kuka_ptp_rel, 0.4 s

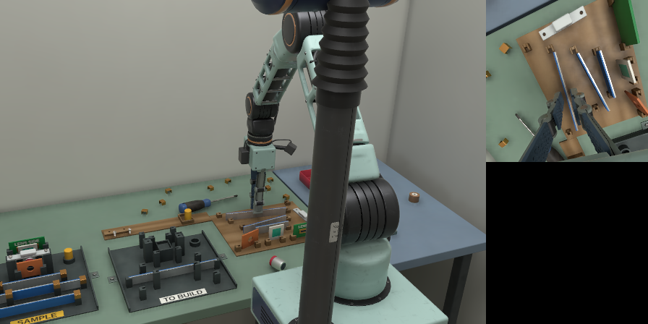R joints 4 39 -1 100 1 41 -88, 536 -41 44, 0 0 -100, -99 14 0, 17. Torso joints 382. Base. Camera -694 529 803, 83 -36 -43, -38 -92 3

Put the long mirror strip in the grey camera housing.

PTP_REL {A1 0.07, A2 1.40, A3 0.10, A4 -0.06, A5 -0.07, A6 -1.34, A7 0.05}
